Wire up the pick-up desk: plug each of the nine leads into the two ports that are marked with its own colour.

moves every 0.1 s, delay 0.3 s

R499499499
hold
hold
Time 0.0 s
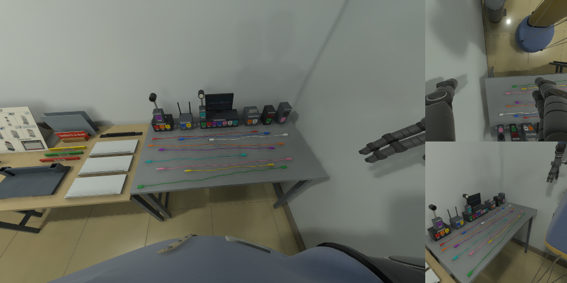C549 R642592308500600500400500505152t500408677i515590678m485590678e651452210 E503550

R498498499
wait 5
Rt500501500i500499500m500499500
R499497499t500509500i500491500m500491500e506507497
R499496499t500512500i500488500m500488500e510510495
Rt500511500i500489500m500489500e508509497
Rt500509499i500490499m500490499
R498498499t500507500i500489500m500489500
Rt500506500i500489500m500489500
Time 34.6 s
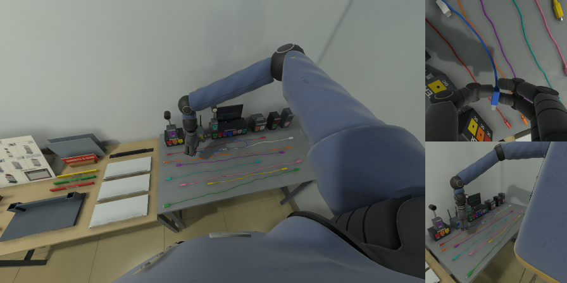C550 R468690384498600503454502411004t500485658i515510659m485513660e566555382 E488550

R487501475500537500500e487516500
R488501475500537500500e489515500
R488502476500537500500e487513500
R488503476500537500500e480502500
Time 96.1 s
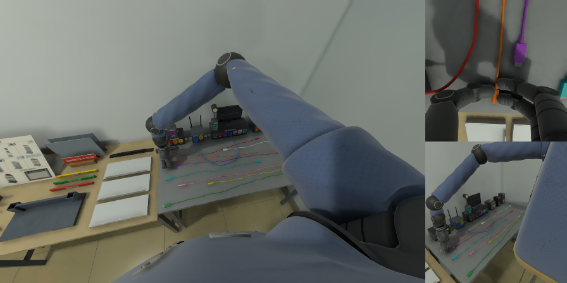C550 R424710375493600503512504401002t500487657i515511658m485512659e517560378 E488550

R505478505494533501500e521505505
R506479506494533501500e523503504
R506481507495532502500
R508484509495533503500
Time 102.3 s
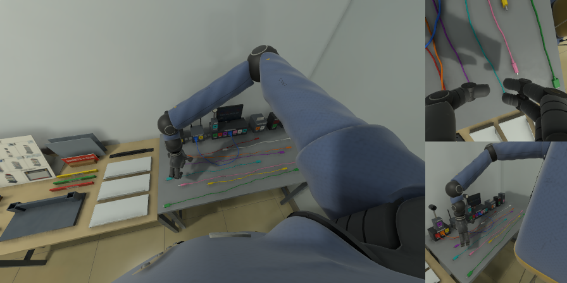C550 R451692347495600499481498402022t500477658i515522660m485522660e544556383 E488550

R502505492500493500500
hold
hold
hold
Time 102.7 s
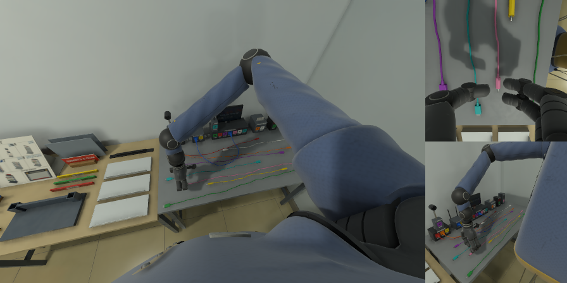C550 R456700336497600500515500401022t500477658i515522660m485522660e539559382 E488550

hold
R500510499502498500500
R502520499503497500500
R502525498502497500500
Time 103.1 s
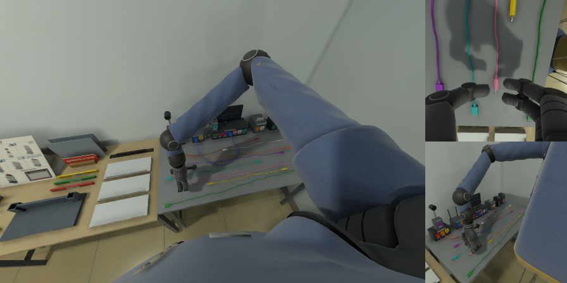C550 R456701335496600499517500402022t500477658i515522660m485522660e539559382 E488550

R501521499t500504500i500495500m500496500
R500515500m500495500
R500509499t500504500i500495500m500495500
Rt500503501i500495500m500495500
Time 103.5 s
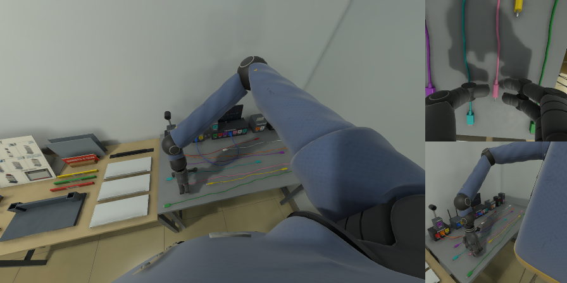C550 R457709335497600501521502402022t500477658i515522660m485522660e538564382 E488550

Rt500503500i500496501m500495500
Rt500503500i500496501m500495500
Rt500504500i500496501m500495500
Rt500499500i500496501m500499500
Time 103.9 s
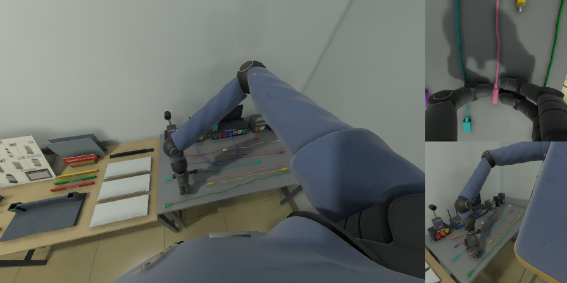C550 R457712335496600501521502402011t500482659i515516659m485516660e537568381 E488550

Ri500496501m500501500
Rt500503498i500498499m500496498
Rt500512493i500493496m500490495
R499501500t500519488i500487492m500484491
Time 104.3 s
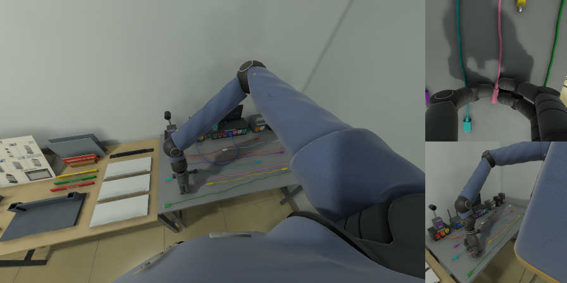C550 R457712335496600501521502402006t500483659i515512660m485513660e537568381 E488550

R499498500t500520487i500485491m500483490
R500492500t500519488i500485492
R502480501500503500500
R506468504500507500500m500483491
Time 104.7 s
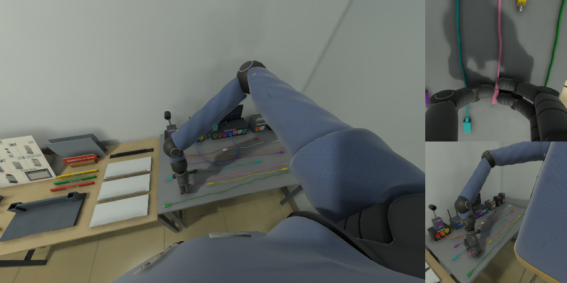C550 R456712335496600501521502402003t500486657i515511658m485511659e537568381 E488550

R514461508499511500500t500519488
R524461512498514499500e537470505
R540472517497517499500e554478503
R554484521497520499500i500484491m500482490
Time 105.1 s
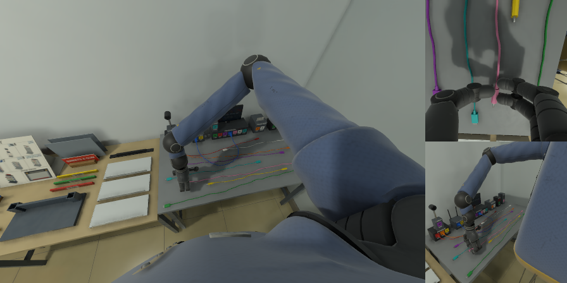C550 R459703337496600502514502401002t500487657i515511659m485511660e541563382 E488550

R563493521496520499500e579494496
R564496522496520500500e581493491
R562498521497519500500
R562498520497518500500
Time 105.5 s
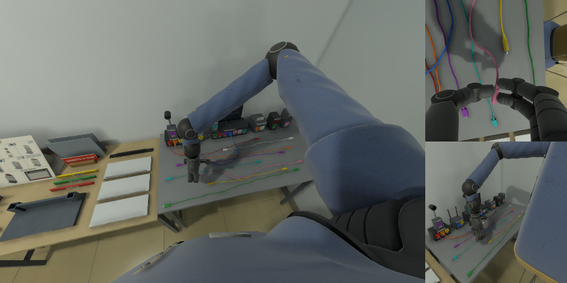C550 R477693344497600498489498401002t500487658i515511659m485512660e562554383 E488550

R563497520497518500500e579497476
R564497521497519500500e577496471
R564497522498519500500e574495467
R563498521498519501500e572499462
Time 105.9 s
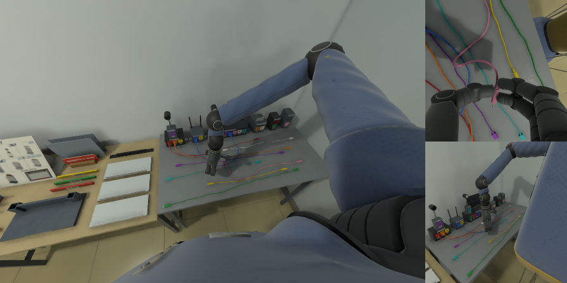C550 R503692353495600494463493407002t500487658i515510659m485511660e594552377 E488550

R562497525498520501500e567497460
R558498529497520501500e560502460
R548497541497522501500
R537501550497523502500
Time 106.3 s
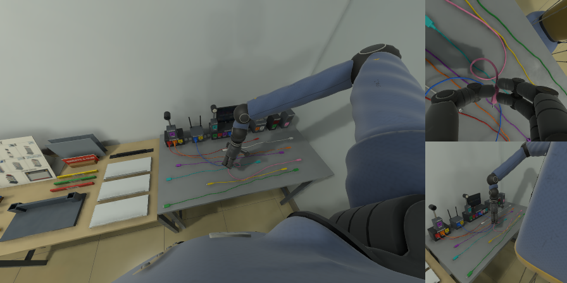C550 R529691362491599493439489422002t500487658i515510659m485511660e625549363 E488550

R519500559498522502500
R504500565499521502500e497514503
R492502567499520502500e485517512
R489505563500518501500e478514517
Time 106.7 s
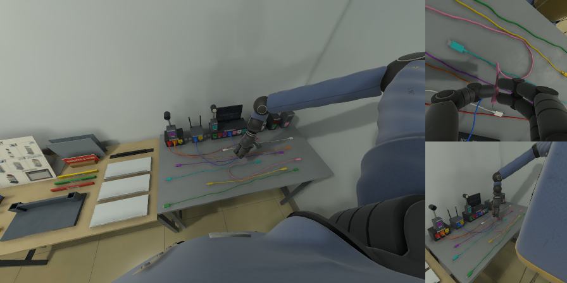C550 R548692381486599491418483445002t500487658i515510659m485511660e644551350 E488550

R490507551501513501500e477509518
R491509539501507501500
R492510528
R493510523
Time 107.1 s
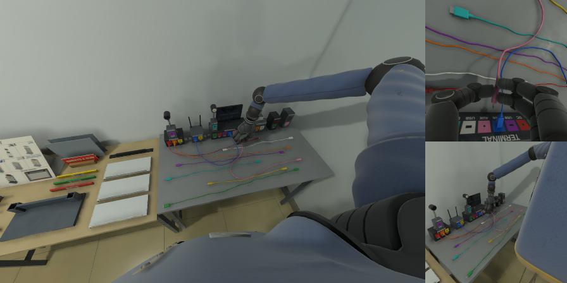C550 R546693407481598493407480470002t500487658i515510659m485511660e639556353 E488550

R495508516
R497505510
R498502504
hold
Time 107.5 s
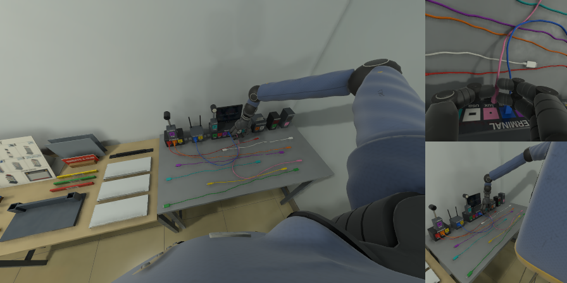C550 R544698420480598494406479473002t500487658i515510659m485511660e631559359 E488550

hold
hold
hold
R499499502
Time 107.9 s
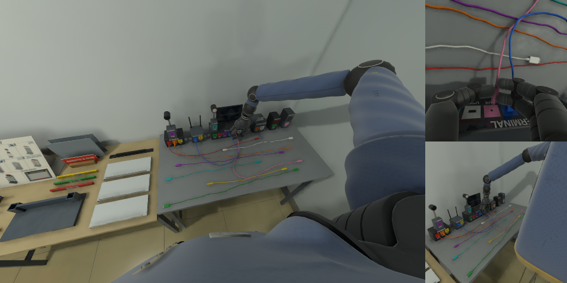C550 R543699422480598495406479473002t500487658i515510659m485511660e629560360 E488550

R499500505499499499500
R498500506
R498500505
R498499504
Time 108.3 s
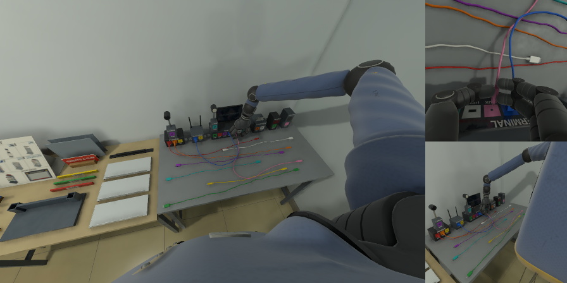C550 R543700422480598495406479473002t500487658i515510659m485511660e629560361 E488550

R498499505500500500500
R498499506
R498499507
R497499508
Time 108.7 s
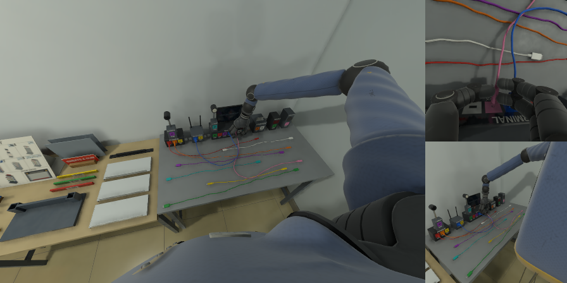C550 R543700425480598493406479472002t500487658i515510659m485511660e626561362 E488550

R497499508
R497499508
R497498509
hold
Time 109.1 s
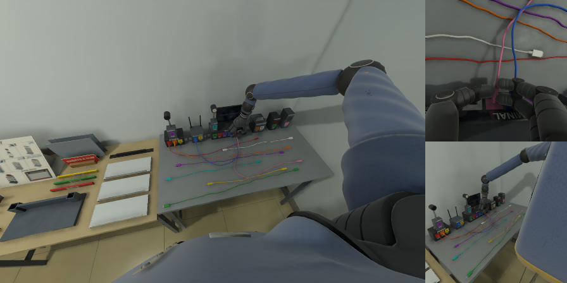C550 R542700427480598493406479472002t500487658i515510659m485511660e624561364 E488550

hold
R498498502
R499498499t500513491i500490494m500488493
Rt500501498i500502498m500500497
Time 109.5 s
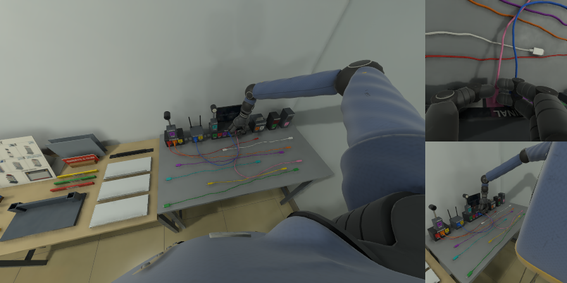C550 R542700429480598493406479472002t500487658i515510659m485511660e624562364 E488550

Rt500491502i500510501m500509500
Rt500490502i500512501m500510500
R498498499t500490502m500511501
Rt500496499i500505500m500509501
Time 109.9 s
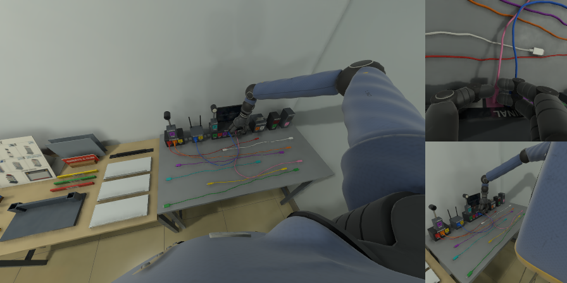C550 R542700428480598494406479472004t500486658i515512659m485512660e624562363 E488550

Rt500499499i500501500m500508502
R499498498t500501499
R499495498
R500490495
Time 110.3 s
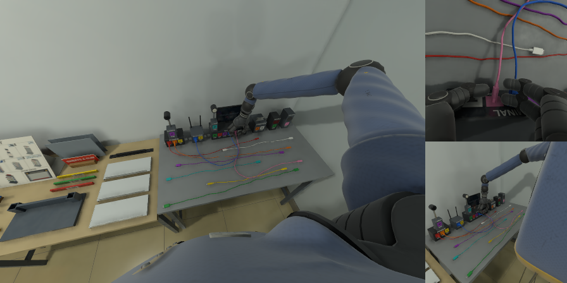C550 R542700428480598494406479472023t500476659i515522660m485521658e624561363 E488550

R502482485501500497500m500502502
R503477473501499494500m500497500
R500479465502494492500
R494485464503487493500m500496499
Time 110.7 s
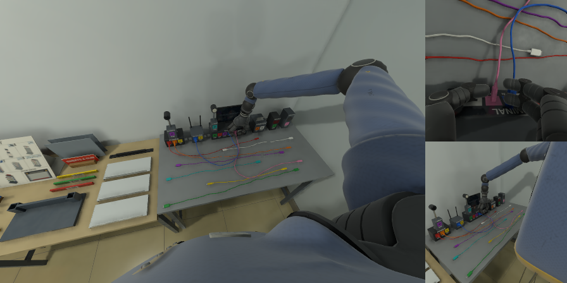C550 R542698427481598494406480472024t500477658i515522660m485526660e625561363 E488550

R489492471503477495500e491487506
R485496478502469497500e484486510
R481500483501465498500
R479503483502464498500
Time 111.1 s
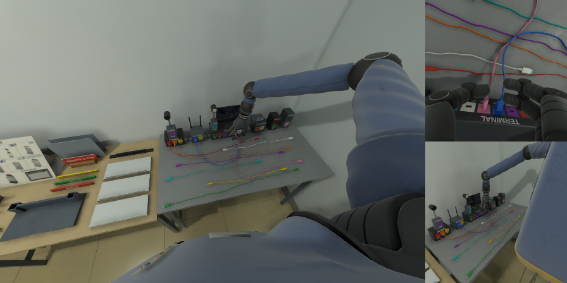C550 R542691413490599496409490460023t500477658i515522660m485523660e629555361 E488550

R479506484502465499500
R480509486502465499500e477498512
R481510489503465500500e479501510
R483511490503464501500e490513505
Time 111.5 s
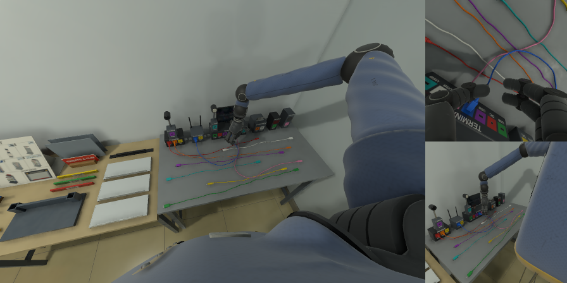C550 R535692406496600496439494421022t500477658i515522660m485522660e622550365 E488550

R485512491502465501500e493517504
R487511493502469501500
R489510495502476501500
R492506496502484501500
